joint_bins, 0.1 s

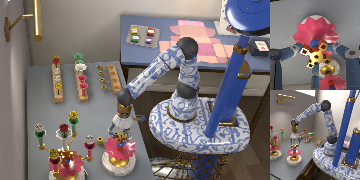R joints -58 17 -28 116 11 50 -39, 387 216 202, 0 0 -100, 45 89 0, 53, tips 0 -38 147, 31 16 146, -27 17 147. Torso joints 582. Base. Camera 499 1289 1489, -10 -73 -68, -99 5 10

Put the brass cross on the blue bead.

129 131 129 129 130 125 127 69 128 128 128 128 128 128 128 128 128 128 128 128 128
